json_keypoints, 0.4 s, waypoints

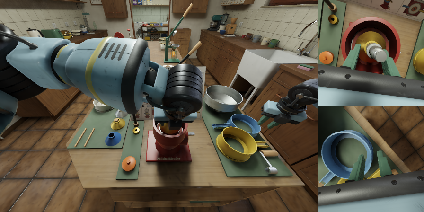R 523 -503 891, 15 -10 -98, -50 -86 1, 28. L 456 -42 986, 39 1 -92, 1 -100 -1, 46. Base. Head 0 42. Camera 208 0 1288, 74 0 -67, 0 -100 0
{"right": {"points": [504.3, -491.1, 1008.5, 534.7, -481.8, 890.3, 510.4, -523.5, 890.7]}, "left": {"points": [408.7, -43.1, 1096.9, 456.0, -74.6, 986.2, 455.1, -8.5, 986.7]}, "base": [0.0, 0.0, 0.000], "head": [-0.001, 0.732]}

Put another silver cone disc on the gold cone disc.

{"right": {"points": [504.2, -491.2, 1008.7, 534.7, -481.8, 890.5, 510.4, -523.6, 890.8]}, "left": {"points": [419.5, -30.5, 1226.3, 466.4, -61.9, 1115.4, 465.4, 4.2, 1115.9]}, "base": [-0.1, 0.0, 0.000]}
